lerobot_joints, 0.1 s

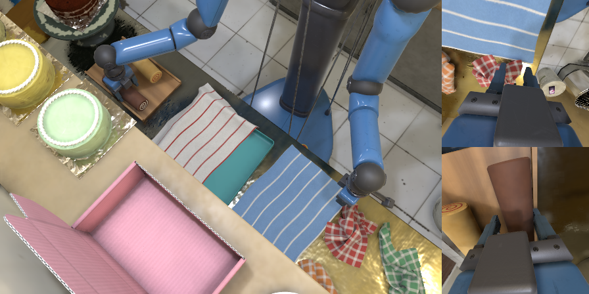R joints 39 16 80 0 -95 -120, 434 -498 859, 0 0 -100, 99 -15 0, 71. L joints 22 0 112 0 -112 -123, 403 347 929, 0 0 -100, -98 20 0, 40. Torso joints 766. Base. Camera 769 198 2078, -25 -22 -94, -53 85 -5
{"right_j1.pos": 38.5, "right_j2.pos": 15.6, "right_j3.pos": 79.5, "right_j4.pos": -0.2, "right_j5.pos": -95.2, "right_j6.pos": -120.0, "right_grip.pos": 76, "left_j1.pos": 22.1, "left_j2.pos": 0.4, "left_j3.pos": 111.7, "left_j4.pos": -0.1, "left_j5.pos": -111.9, "left_j6.pos": -123.5, "left_grip.pos": 43, "t1.pos": 765.9, "forward.pos": 0.0, "left.pos": 0.0, "turn_left.pos": 0.0}

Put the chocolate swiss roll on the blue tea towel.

{"right_j1.pos": 38.5, "right_j2.pos": 15.7, "right_j3.pos": 78.2, "right_j4.pos": -0.2, "right_j5.pos": -93.8, "right_j6.pos": -120.0, "right_grip.pos": 76, "left_j1.pos": 22.1, "left_j2.pos": 0.4, "left_j3.pos": 111.7, "left_j4.pos": -0.1, "left_j5.pos": -111.9, "left_j6.pos": -123.5, "left_grip.pos": 43, "t1.pos": 765.9, "forward.pos": 0.0, "left.pos": 0.0, "turn_left.pos": 0.0}
